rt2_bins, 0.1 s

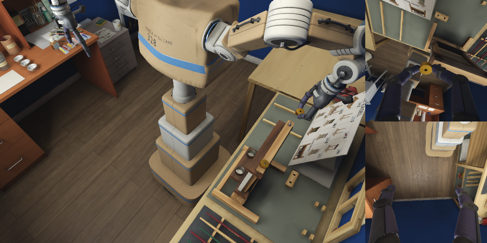R 338 -232 541, 0 0 -100, 0 100 0, 126, tips 0 -74 146, 0 74 147. L -10 569 427, 0 -28 -96, 89 45 -13, 21, tips 0 18 145, 0 -19 146. Base. Camera 643 673 1100, -41 -46 -79, -68 73 -6

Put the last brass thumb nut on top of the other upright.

0 128 128 128 128 128 128 0 128 128 128 128 128 128 138 125 131 127 122 138 242 128 128 128 128 128 128 128 128 128
